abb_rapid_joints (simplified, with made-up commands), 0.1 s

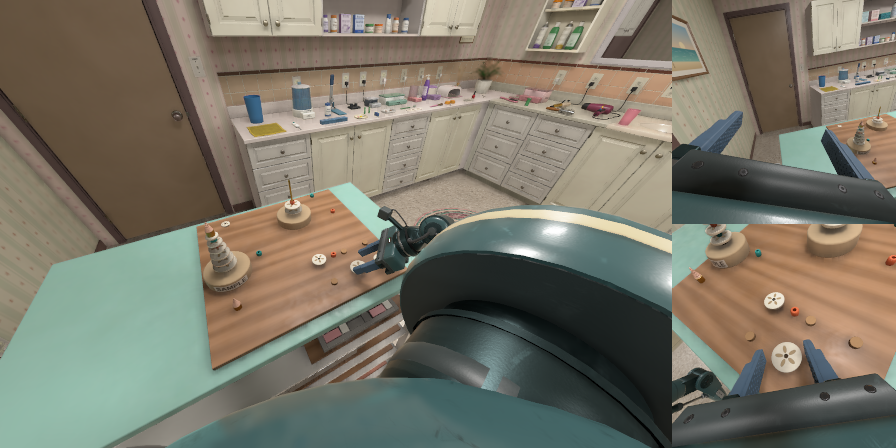R joints -32 28 40 129 -108 74 -39, 329 -371 912, 62 37 -70, 51 -86 0, 53. L joints -3 58 69 136 -84 72 -14, 338 367 1315, 93 -35 -7, -35 -86 -38, 110. Torso joints 424. Base. Head -43 40. Camera 91 -58 1362, 56 -52 -64, -68 -73 0
T_ROB_R: MoveAbsJ [-32.1,27.9,40.5,128.6,-107.6,74.5,-38.7], v10, fine, tool0;
T_ROB_R: g_MoveTo 52.9;
T_ROB_L: MoveAbsJ [-2.7,58.0,68.9,136.0,-84.2,72.3,-13.5], v10, fine, tool0;
T_ROB_L: g_MoveTo 110.0;
Set_torso [424.1];
Set_base [0.0,0.0,0.0];
Set_head [-43.1,40.0];

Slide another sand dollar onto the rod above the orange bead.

T_ROB_R: MoveAbsJ [-31.9,27.1,38.4,127.1,-109.0,72.8,-40.2], v150, fine, tool0;
Set_base [-0.1,-0.1,0.0];
